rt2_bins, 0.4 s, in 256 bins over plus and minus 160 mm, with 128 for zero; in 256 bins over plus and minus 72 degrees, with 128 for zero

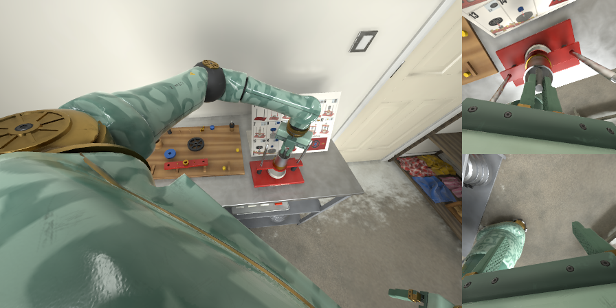R 351 -449 843, 0 0 -100, 0 -100 0, 110. L 513 113 980, 1 0 -100, 18 -98 0, 13. Base. Head 40 55. Camera 88 46 1481, 44 37 -82, 64 -77 0

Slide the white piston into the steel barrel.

0 128 128 128 128 128 128 0 128 128 127 128 128 128 190 128 128 128 128 128
